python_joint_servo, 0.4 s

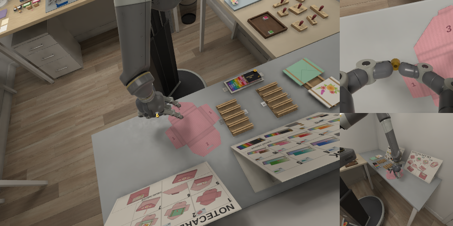R joints 48 54 -19 112 40 24 -152, 265 -429 875, 0 0 -100, 73 68 0, 7, tips 0 -17 158, 30 105 170, 0 13 160, -30 106 170. Torso joints 925. Base. Camera 562 -574 1516, -35 26 -90, 81 57 -16
arm.servo_j([0.833, 0.943, -0.329, 1.959, 0.691, 0.426, -2.647])
arm.gripper.move(0.007)
arm.move_thumb(0.000, -0.017, 0.158)
arm.move_index(0.030, 0.105, 0.170)
arm.move_middle(0.000, 0.013, 0.160)
arm.move_ring(-0.030, 0.106, 0.170)
torso.move(0.925)
base.move(0.000, 0.000, 0.000)

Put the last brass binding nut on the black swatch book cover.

arm.servo_j([0.754, 0.882, -0.186, 2.085, 0.603, 0.275, -2.619])
arm.gripper.move(0.000)
arm.move_thumb(0.000, -0.015, 0.157)
arm.move_middle(0.000, 0.009, 0.159)
arm.move_ring(-0.030, 0.106, 0.171)
